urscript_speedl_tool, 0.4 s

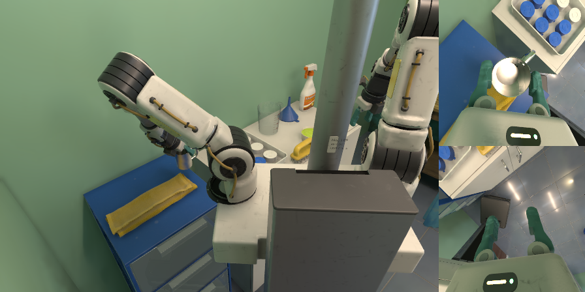R 449 515 823, -8 98 20, 94 1 35, 48. L -175 610 828, 23 82 53, 92 0 -39, 62. Camera 748, -4 59 81, 100 6 0

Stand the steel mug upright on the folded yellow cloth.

speedl(in_tool([-0.001, -0.001, -0.001, 0.00, 0.00, 0.00]), a=5) # right
rq_move(85) # right
speedl(in_tool([-0.175, -0.083, -0.129, 0.14, 0.00, -0.19]), a=5) # left
rq_move(71) # left
